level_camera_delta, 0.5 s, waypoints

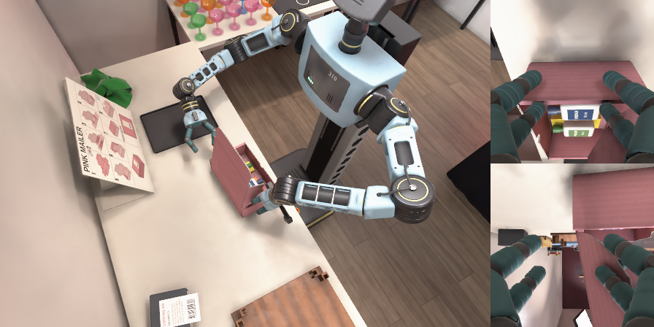R -132 952 612, 35 50 -79, 92 0 40, 58, tips 18 -37 131, 19 38 131, -19 32 131, -19 -37 131. L 95 981 405, -16 95 26, -87 -1 -50, 57, tips 19 37 131, 19 -37 131, -19 -37 131, -19 37 131. Base. Camera 1886, 2 87 49, 100 -2 0

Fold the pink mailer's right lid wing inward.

R532497456500482500500t500499500i500500500m500510501r500500499 L501507500500500499499t500501499i500500500m500500500r500496500 B500500500
